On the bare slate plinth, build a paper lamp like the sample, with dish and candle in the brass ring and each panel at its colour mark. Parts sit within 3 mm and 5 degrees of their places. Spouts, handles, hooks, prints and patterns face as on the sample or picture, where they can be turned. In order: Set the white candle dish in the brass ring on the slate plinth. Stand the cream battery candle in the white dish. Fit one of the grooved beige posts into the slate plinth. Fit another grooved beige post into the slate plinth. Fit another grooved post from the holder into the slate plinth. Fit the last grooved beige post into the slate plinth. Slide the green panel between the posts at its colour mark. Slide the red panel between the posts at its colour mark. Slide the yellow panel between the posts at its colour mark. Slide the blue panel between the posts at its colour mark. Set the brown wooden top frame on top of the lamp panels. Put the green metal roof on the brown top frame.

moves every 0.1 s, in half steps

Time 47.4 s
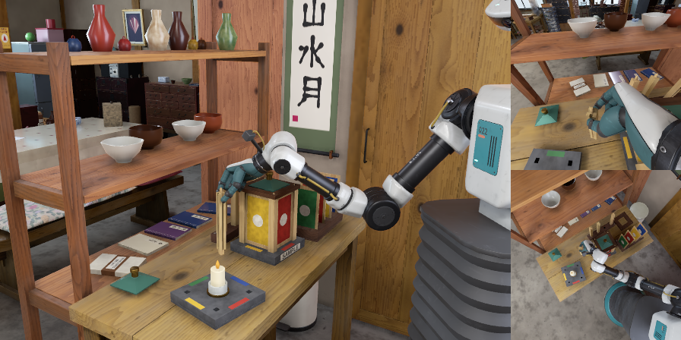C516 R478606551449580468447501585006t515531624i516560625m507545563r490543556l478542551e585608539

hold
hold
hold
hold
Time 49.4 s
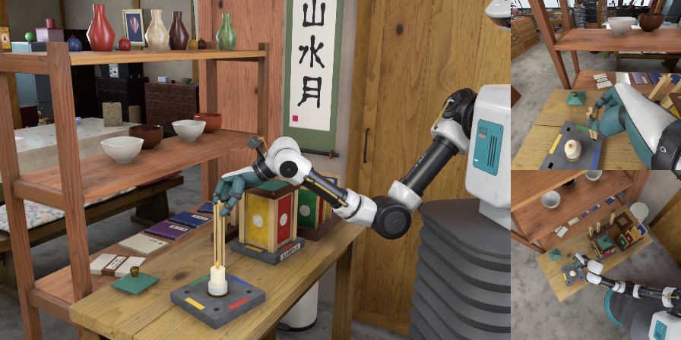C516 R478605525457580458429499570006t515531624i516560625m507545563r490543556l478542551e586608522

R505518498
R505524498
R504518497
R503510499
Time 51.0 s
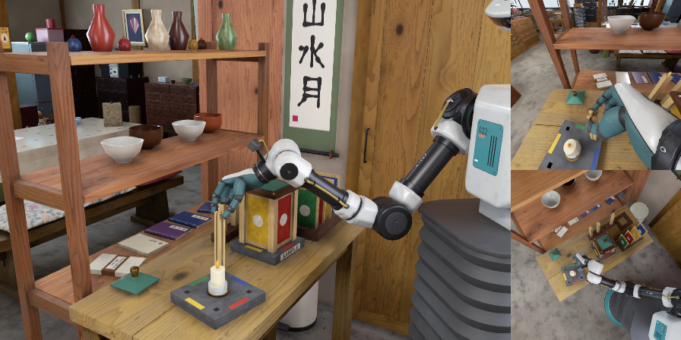C516 R478606525457580458429499571016t515525625i515568626m507544567r490541560l478540554e586608522

R500472500m500500503r500501505l501499506
Rm500498504r500499505
Rm500499504r500499505
Rm499501504
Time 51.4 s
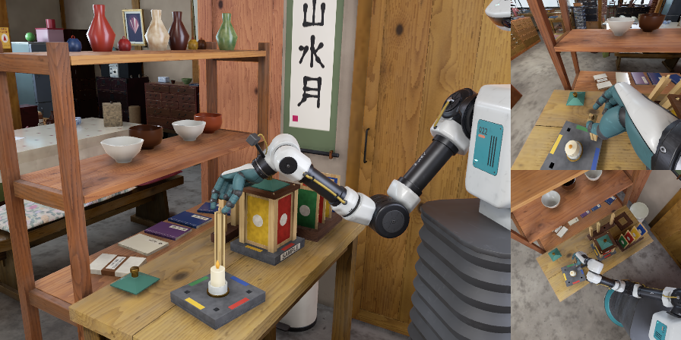C516 R478603526458580457429500571015t515526625i515568626m507542572r490540565l479539559e585607523

Rm499501502
Rm500501502
Rm500500501
R504498497
hold
R503498499
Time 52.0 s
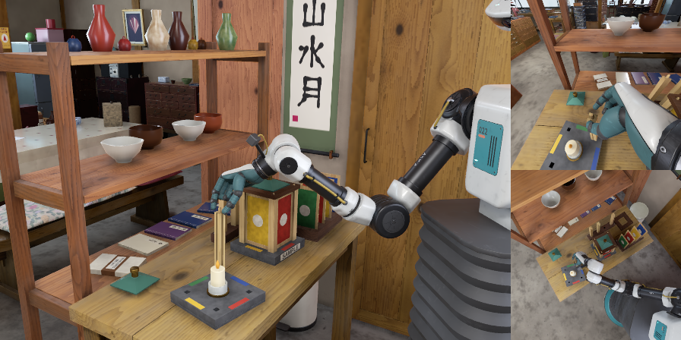C516 R478604526458580457429500571015t515526625i515568626m506543574r490540566l479539559e585607523

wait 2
Rt500506500i500494500
R503494499
Rt500506500i500493500
R503496499t500505500i501493500
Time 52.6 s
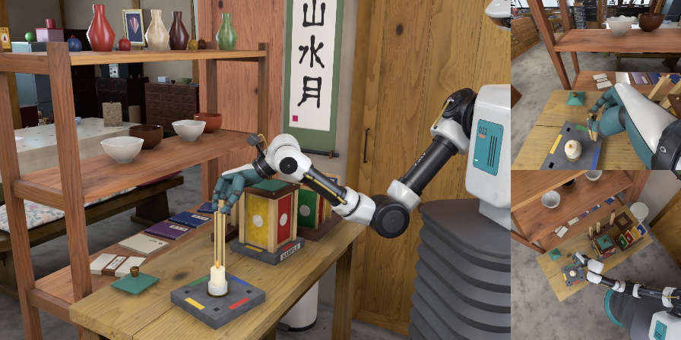C516 R478603526458580457429500571007t515531625i515563626m506543574r490540566l479539559e585607523

R504500497t500505500i501493500
Rt500505500i501493500
R502500496t500505500i501493500
R499502497t500506500i501493499
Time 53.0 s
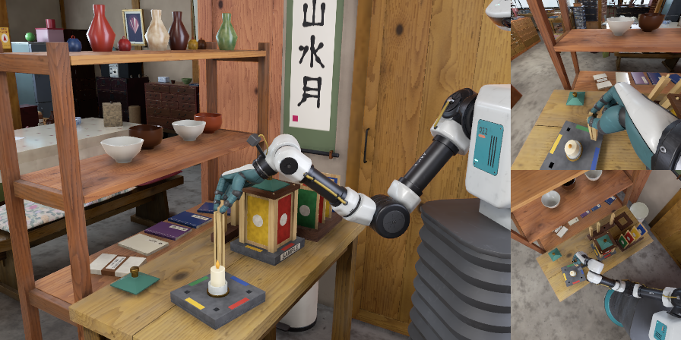C516 R478604526458580457429500571000t515535625i516556627m506543574r490540566l479539559e585607523

R499508497t500504498i501494498
R499516497t500509496i501490496m500500498r500500498l500501499
R501524498t500513494i502486494m500500497r500500497l501500497
R503528499t500515495
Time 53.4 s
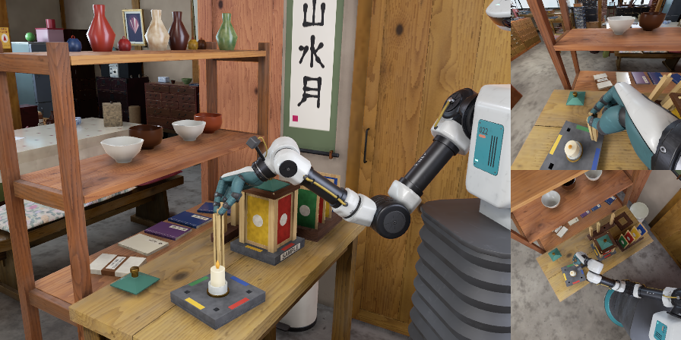C516 R478606526457580457429500571000t516536624i516554626m506543573r490540564l479539558e585608523

R504532497t500514495m500500497r500500497l501500497
R502532496m500500497r500500497l501500497
R502534496m500500497
R502540496t500514496i502487495m500500497r500500497l500500498
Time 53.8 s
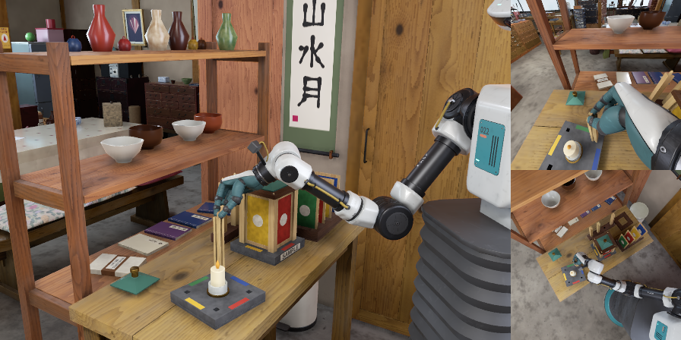C516 R478608526456579457429499571000t517536624i516553625m506543569r490540561l480539555e587609524

R502540496
Rm500500497r500501497l500501498
R500540496
Rm500500497
Rr499501499l500501499
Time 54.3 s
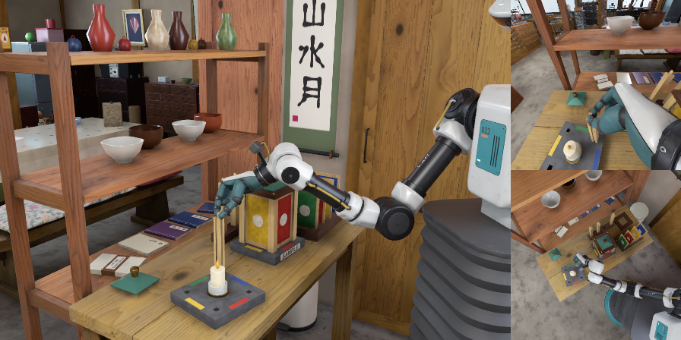C516 R478608526455578457429498571000t517536625i516553625m506544565r491541558l479540552e587609524

hold
Rm500501498r499501499
R500534496
R500524496r500501499l500501499
R500512496
R502500496
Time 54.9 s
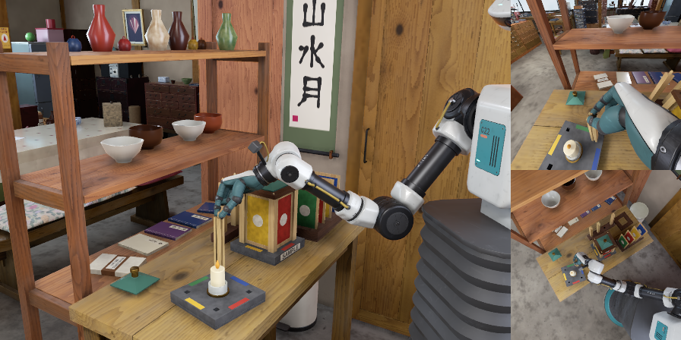C516 R478608526456579457429499571000t517536625i516553625m506545563r490542556l478542551e587609524

R502496496
R502496496
hold
Rt500511497i502488496r500501499
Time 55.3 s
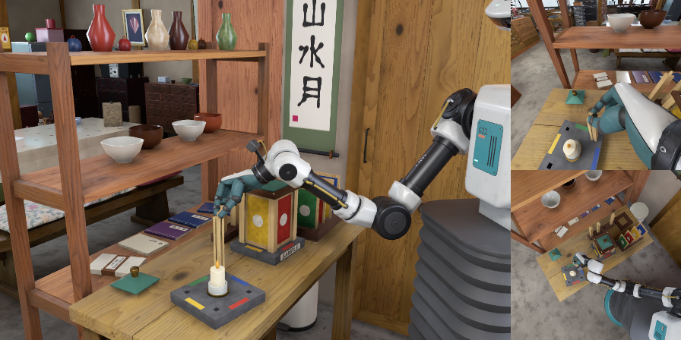C516 R478607526458580457429500571000t516536625i516554626m506545563r490542556l478542551e586608523

Rt500507498i501492497r500501500
Rt500505498i501493498m500500501r500500501l500500501
Rm500500502r500500502
Rt500506498l501499502
Rm500500502r500500501
Rt500505499i501495498
R503496499t500502500i500498500m500500499l500501500
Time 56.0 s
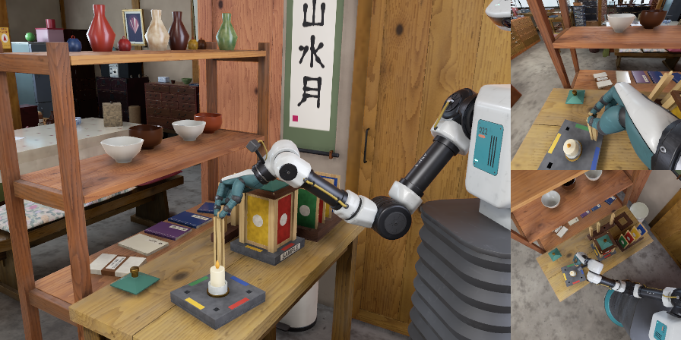C516 R478607526458580457429500571000t516535625i516554626m506545565r490542558l479541553e586608523

Rt500499500i500501500m500500499r500500499l499501499
R501494498t500497500i500503500
R501490498t500495499i499505499
R503476499t500484499i499522498m500499504r500498503l500500501
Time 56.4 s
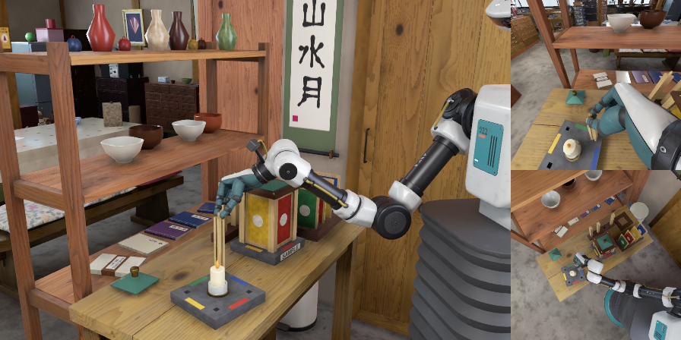C516 R478607526458580457429500571003t516532625i516555626m506545564r490542557l478542552e586608523

R504458506t500474499i499529498m500499507r500497504l501498505
R510450536499498502500t499481500i499523499r500499506l501499503
R516452569t499491500i499512500m500500506r500500505l501497504
R522466599499498502500l501499503
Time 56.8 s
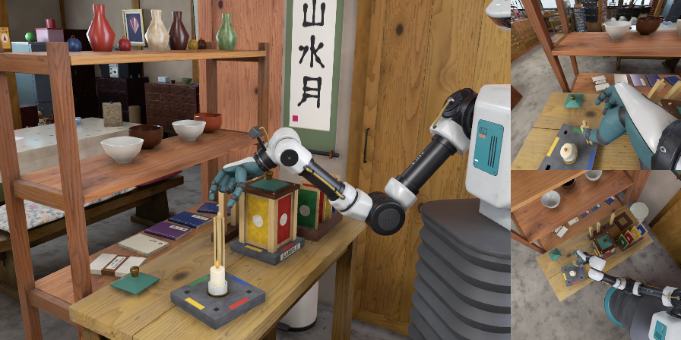C516 R479600530458580457429500570037t515511624i515581625m506543571r490540562l478540555e583607529

R524478609498496504500r500500502l501499503
R526490612496496503500m500500501r500500502
R527492610496496503500l500500502
R525494610496498503500
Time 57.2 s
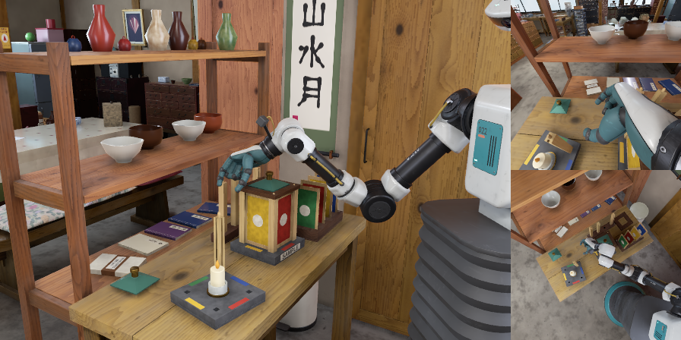C516 R483597554457578454427500568037t515511624i514582625m506543574r490540566l479539559e588607556

R525494611497498505500
R525494611496498505500
R525494611496496503500
R525494611496496503500
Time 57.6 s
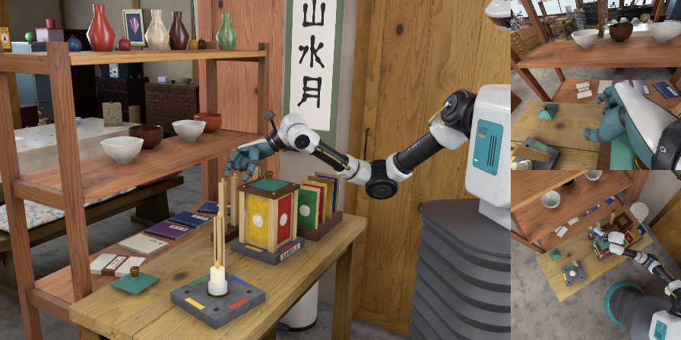C516 R488596576456576451426500567037t515511624i514582625m506543574r490540566l479539560e599599584

R526496614498496504500
R526496612498496504500
R526496612498496504500
R525496610496496503500
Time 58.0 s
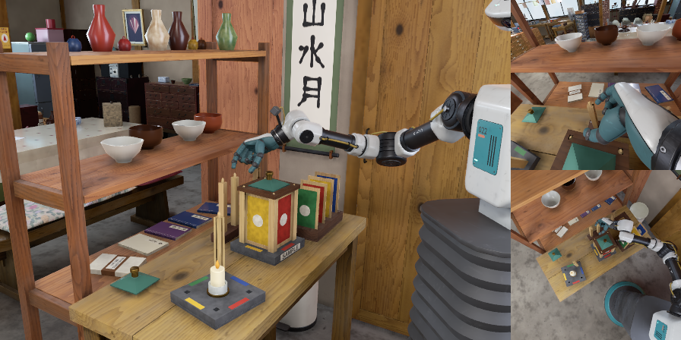C516 R492596598456574449424500565037t515511624i514582625m506543574r490540566l479539560e612579606

R526498612496496503500
R526502612496494503500
R528504613499494502500
R530506609499492502500
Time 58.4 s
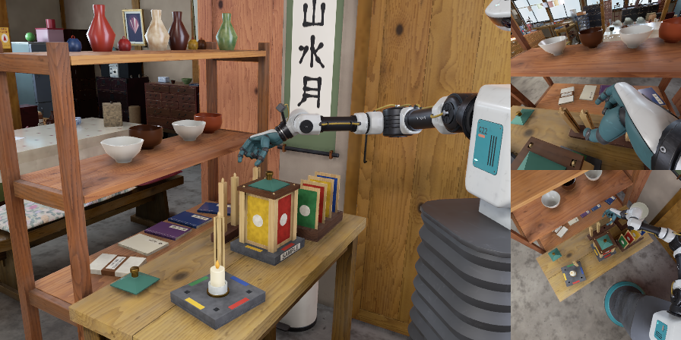C516 R497597621457572446421500562037t515511624i514582625m506543574r490540566l479539560e617561614

R531508603499490502500
R528512586497490501500
R525514565497490501500
R518510542500492500500
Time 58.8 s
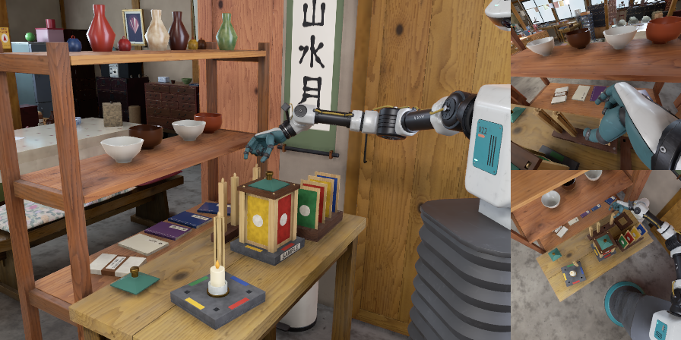C516 R502600639460571442418500557037t515511624i514582625m506543574r490540566l479539560e612564612

R512506526502494501500
R507502508
R506498501
hold
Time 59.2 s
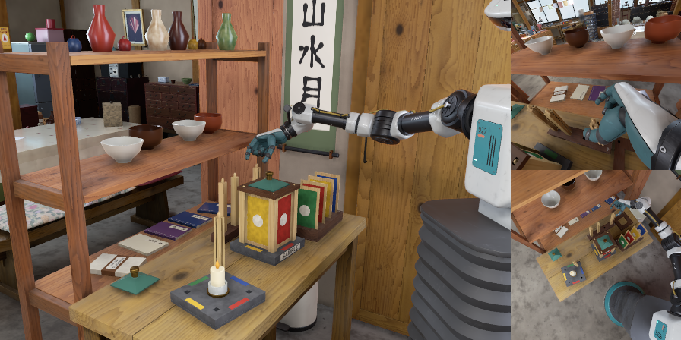C516 R503601643461571441416499555037t515511624i514582625m506543574r490540566l479539560e608565610

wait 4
R503496495
R503494493
hold
hold
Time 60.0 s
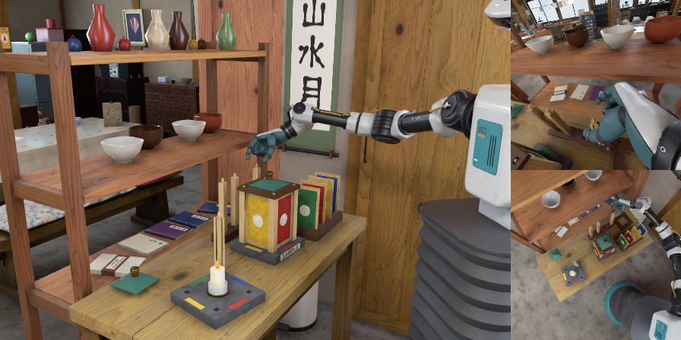C516 R503601643461571441416499555037t515511624i514582625m506543574r490540566l479539560e609565611

hold
R504516495498500499500t500505500i500495500
R504534495498498499500
R503548495i500495500
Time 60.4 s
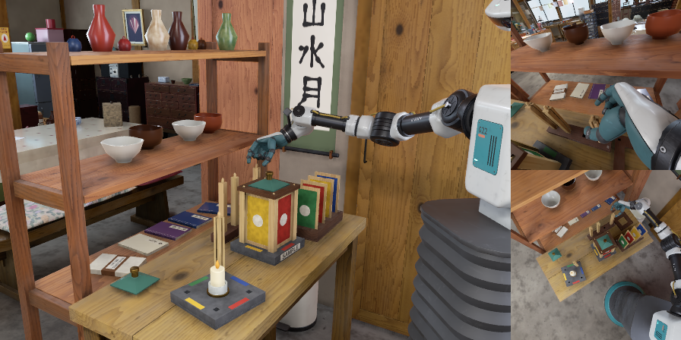C516 R504605643462570440416500554031t515515624i514578625m506543574r490540566l479539560e608567610

R503546495t500504500i500495500
R503536495t500504500i500495500
R504520495
R504506495t500504500i500496500
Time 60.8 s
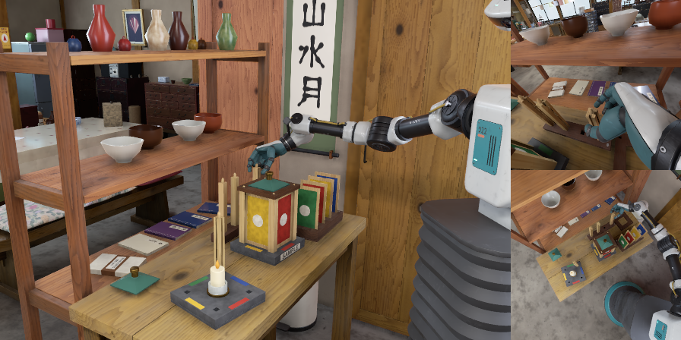C516 R503612643462570440416500554025t515519624i515573625m506543574r490540566l479539560e605570607

Rt500504500i500496500
Rt500504500i500496500
Rt500504500i500496500
Rt500504500i500496500
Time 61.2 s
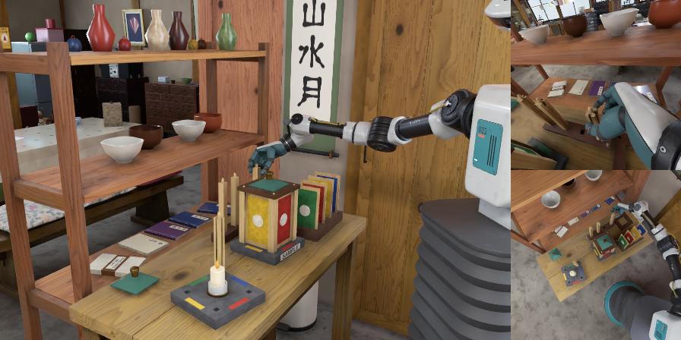C516 R503612643462571440416500554018t515523624i515569625m506543574r490540566l479539560e605571607

Rt500504500i500496500
Rt500504500i500496500
Rt500505500i500496500
Rt500505500i501496500
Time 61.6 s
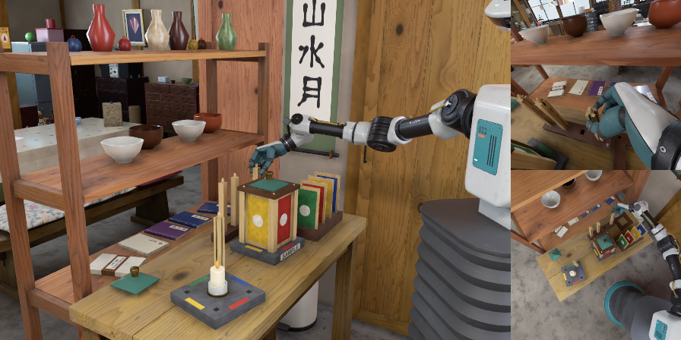C516 R503612643462571440416500554011t515528624i515565625m506543574r490540566l479539560e605571607

Rt500505500i501495500
Rt500504500
Rt500501500i500499500
Rt500507498i500494498m500500499r500500499l500500499
Rt501513496i502487496m500500497r500500497l501500497
Rt501517494i502484494
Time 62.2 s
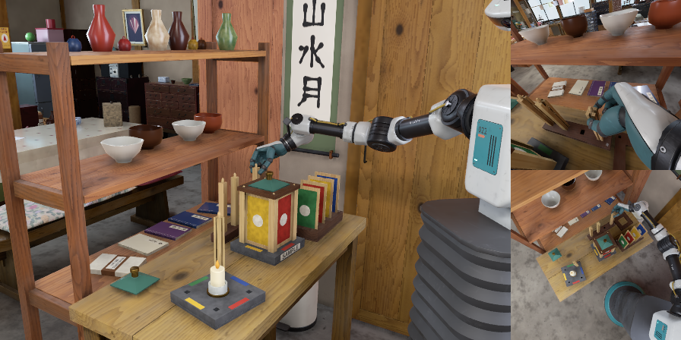C516 R503612643462571440416500554006t515532624i515562625m506543573r490540565l479539559e605571607

Rm500500497r500500497
Rt502517494i503483494m500500497r500500497l501500497
Rm500500497
Rm500500497r500500497
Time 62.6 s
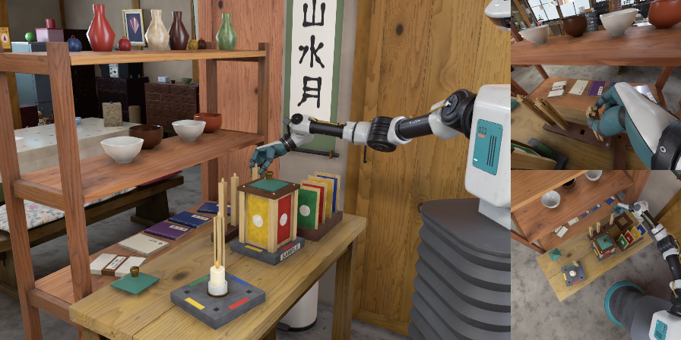C516 R503612643462571440416500554005t515533624i516561625m507544569r490540561l480539555e605571607

R504492495m500500497r500500497l500500498
R504472495
R503446495m500500497r500501497l500501498
R502414492
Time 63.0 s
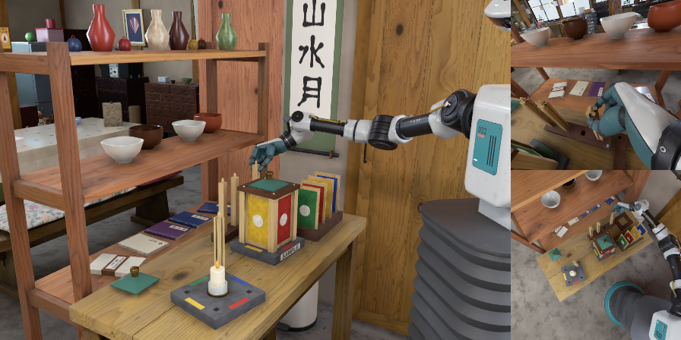C516 R503608643462571440416500554005t515533624i517562625m507544566r491540558l479539553e607569609

R500392487501500498500
R497380479t502516495m500501498r499501499l500501499
R491378467504500497500
R485384453505500498500
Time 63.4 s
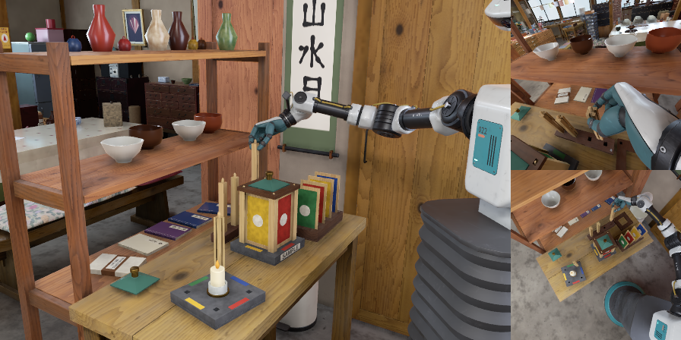C516 R502587640463572441416501554005t515533624i517562625m507545563r490541557l479541552e610559613

R479390441506500496500r500501499l500501499
R474400430506500496500
R469406421506502496500
R464414412506502496500
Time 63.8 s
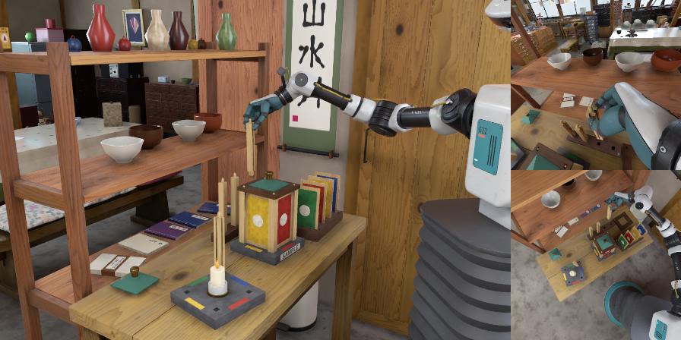C516 R497568627465575445416501554006t515533624i517561625m507545563r490542556l478542551e606559611

R463420409506502496500
R462432402506502496500
R461444395506502496500
R461462386504504497500
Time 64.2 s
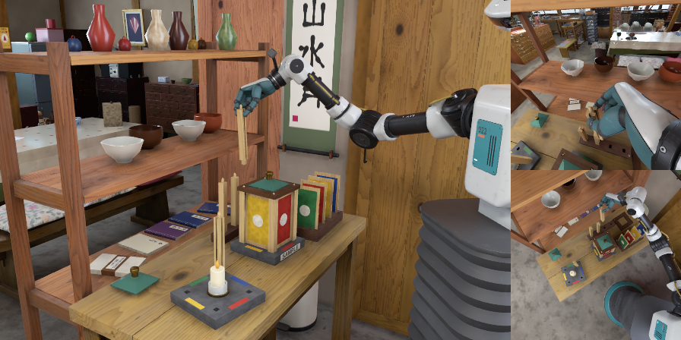C516 R490555609466578448417501556006t515533624i517561625m507545563r490542556l478542551e588566599

R463476383503504499500
R465494384500504500500
R467504383499504502500
R468516385497504501500
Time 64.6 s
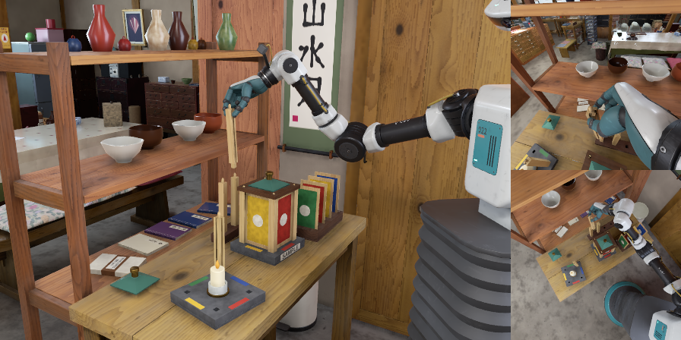C516 R482553587464579450419500558006t515533624i517561625m507545563r490542556l478542551e574573583

R470524386497506501500
R472532387496506503500
R472538387
R471540389496504503500
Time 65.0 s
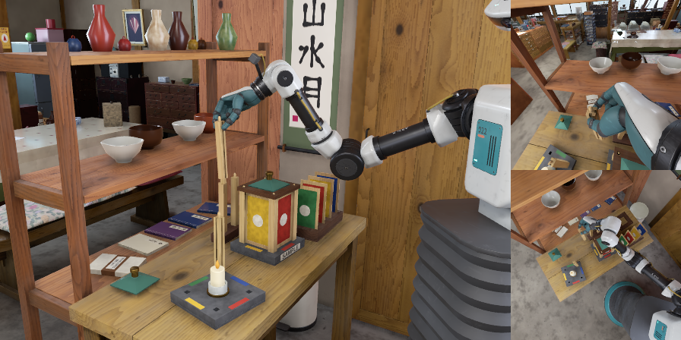C516 R476559564461577450421501561006t515533624i517561625m507545563r490542556l478542551e568582564

R471538389496506505500
R472538387496506505500
R472538387496506505500t503516495r500501500
R474538388496506503500
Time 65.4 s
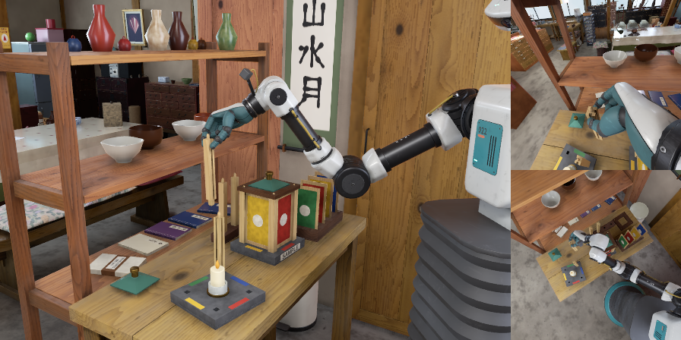C516 R470566545458575449423501564006t515533624i517561625m507545563r490542556l478542551e566588542

R473538390496506503500
R473540390496504503500
R472546391497504505500
R475560399497504505500
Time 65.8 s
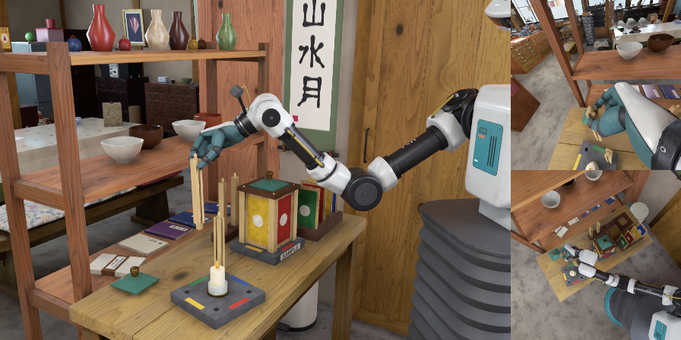C516 R464576521455573449426501567006t516532624i517561625m507545563r490543556l478542551e568590523

R478574410496506503500
R484588431496504503500
R487596447
R495590469499502502500
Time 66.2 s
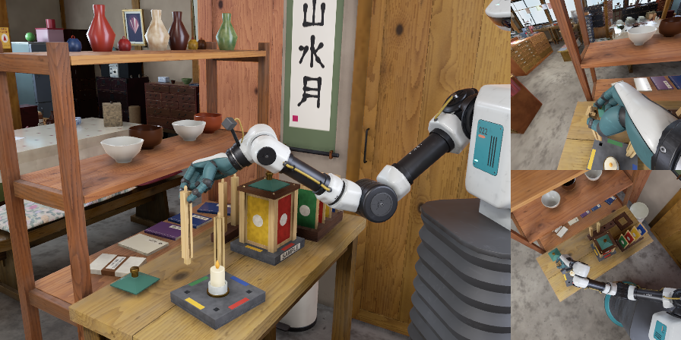C516 R459593507452571449427501569006t516532624i517561625m507545563r490543556l478542551e574594514

R499574484
R501550494
R501530498
R503510499
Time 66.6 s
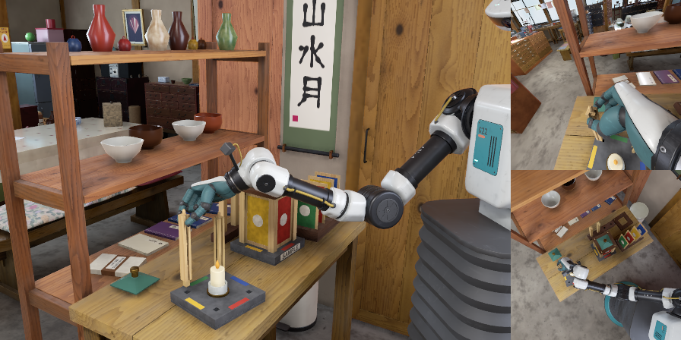C516 R459604505451571449428501569006t516532624i517561625m507545563r490543556l478542551e577597513

hold
hold
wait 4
R502496501
hold
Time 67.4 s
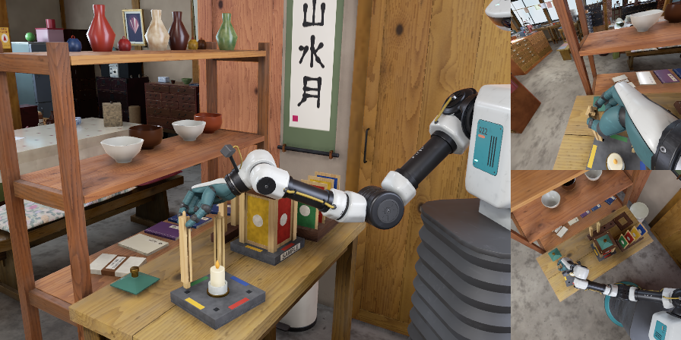C516 R459605505451571449428501569006t516532624i517561625m507545563r490543556l478542551e577598513

hold
hold
R504506497504504502500
R504514497505506503500
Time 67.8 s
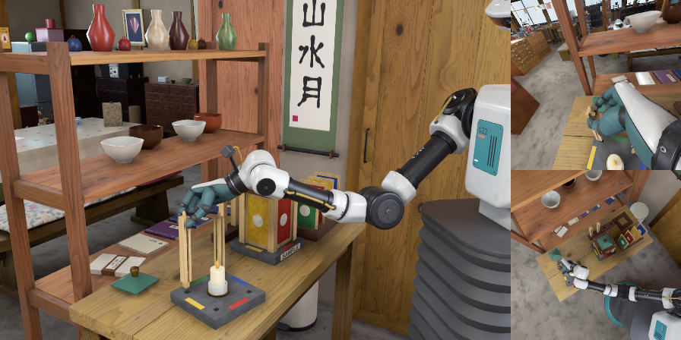C516 R459606505450571450429499570006t516532624i517561625m507545563r490543556l478542551e577598513

R504514495
R504504497502502501500
hold
hold
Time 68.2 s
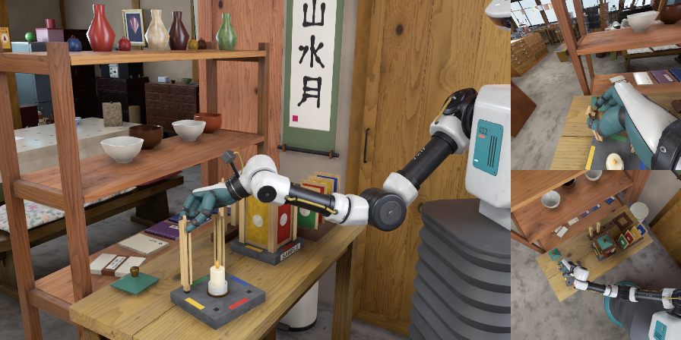C516 R459608505449572452430498571006t516532624i517561625m507545563r490543556l478542551e578598512

hold
hold
R504498497
R504504497
R504510497
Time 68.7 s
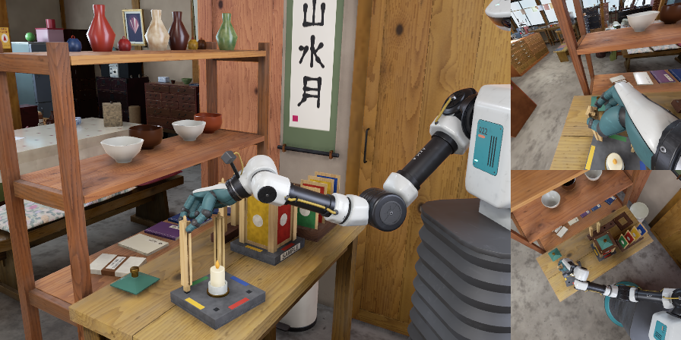C516 R459609505449572452430498571006t516532624i517561625m507545563r490543556l478542551e578599512

R503510499
hold
hold
hold
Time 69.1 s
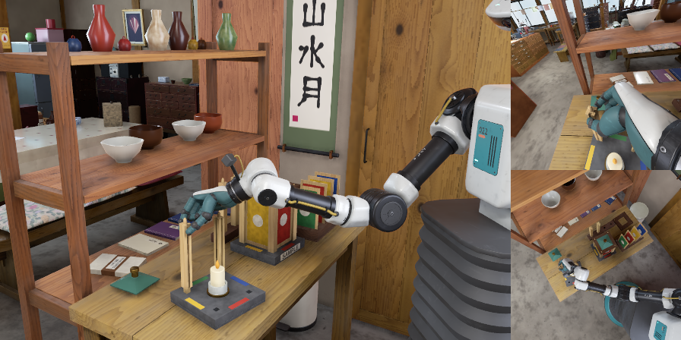C516 R459610505449571452430498571006t517532624i517561625m507545563r490543556l478542551e579599512

hold
Rt501508498i501492498
R502500496t499500500i500499500
Rt500498500i500502500
R502496496t500496500i500504500
R503484499t500496500i500504500
R503472499i500503500
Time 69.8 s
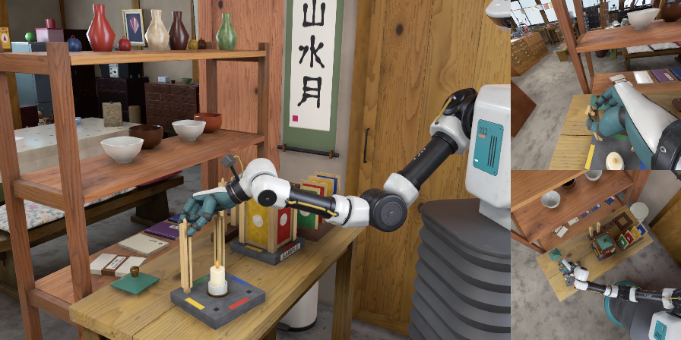C516 R459610505449572452430498571011t517528624i517565625m507545563r490543556l478542551e579599512

R500460500t499498500i499502500m500499505r500500503l500499501
R497462501498500499500m500500506r500499504l500498505
R497470501496500498500t499499500i499501500m500500507r500498507l500498504
Rt499499500m500500506l501499506
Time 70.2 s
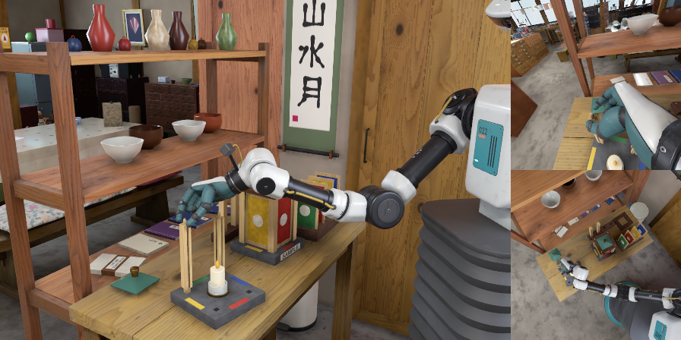C516 R459604506450571451430499571014t516527624i516567625m507544569r490542560l478540554e576597512

Rm500499505r499500503
Rr500500502l501500504
R503496499r500500502l500500502
Rt500505500i500495500m499500501r500499503
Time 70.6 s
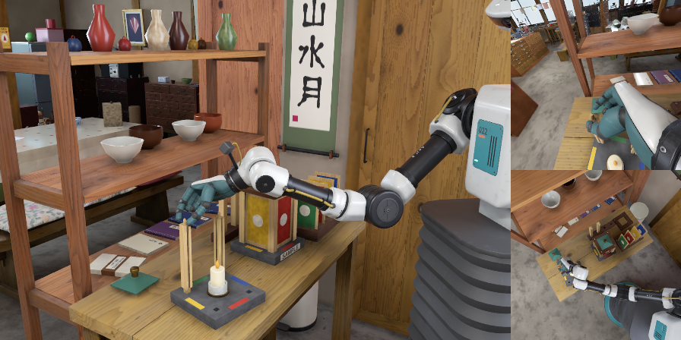C516 R459603506450571451430500571014t515526624i516568625m507543573r490541565l479539559e576597512

R504498502r500499502
Ri500495500
Rt499504500i500495500
R503498499t499504500i500495500
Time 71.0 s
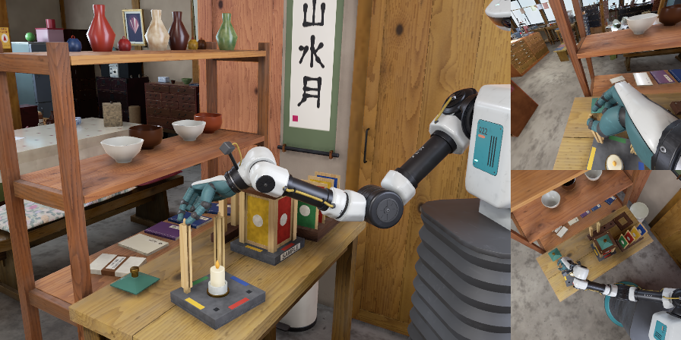C516 R459604506450571451430500571006t515532624i516561626m506543574r490540566l479539559e576597513

R503500499i500495500
R503502499t500504500i500494500
Rt500504500i500494500
R501504498503500499500t500504500i501494500
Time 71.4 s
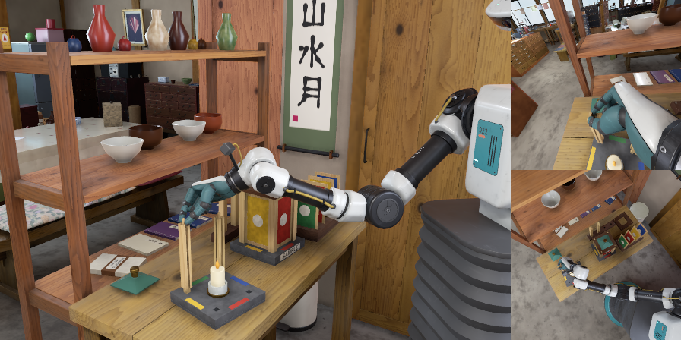C516 R459604506450571451430500571000t516535625i516556626m506543574r490540566l479539559e577597513

R501510498i501494499
R502518496t500505498i501493497r500500499
R504526497t500510496i502489495m501500497r500500497l500500498
R504532497t499514494i502487494
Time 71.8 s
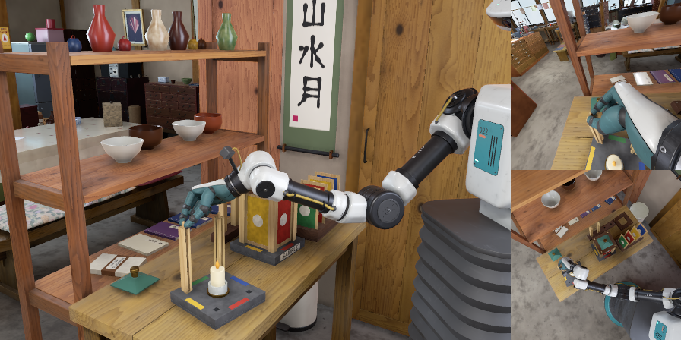C516 R459607506450572451430499571000t517536624i516554625m506543573r490540565l479539558e577597513

R503534499t499514495i502488495r500500497l501500497
R501532498t499513496m500500497r500500497
R504538497m500500497r500500497l501501498
R502542496t499513496i502487495m500500497r500500497l500500498
